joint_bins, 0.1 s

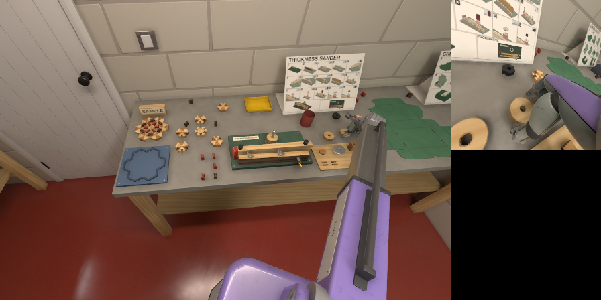R joints 13 80 305 11 -41 6, 929 -156 23, 9 23 -97, 94 -34 0, 41, tips 15 6 122, 15 88 122, 6 37 86, -8 31 78, -18 32 71. Torso joints 696. Base. Camera 27 195 828, 57 20 -80, 33 -94 0

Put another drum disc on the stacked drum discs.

128 128 128 128 128 128 114 128 128 128 128 128 128 128 128 128 128 128 128 128 128 128 128 128 128 128
